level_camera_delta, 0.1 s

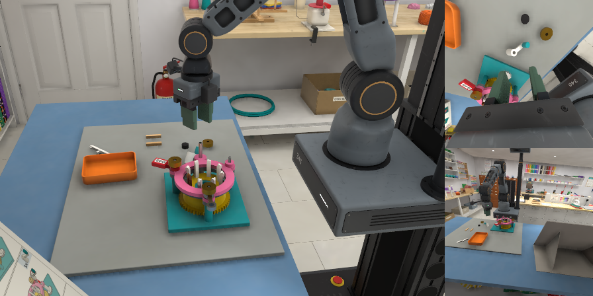R -46 445 864, 1 100 0, 67 -1 74, 38. Base. Camera 573, 1 52 86, 100 -3 0

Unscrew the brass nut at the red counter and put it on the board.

R491492471500547500500
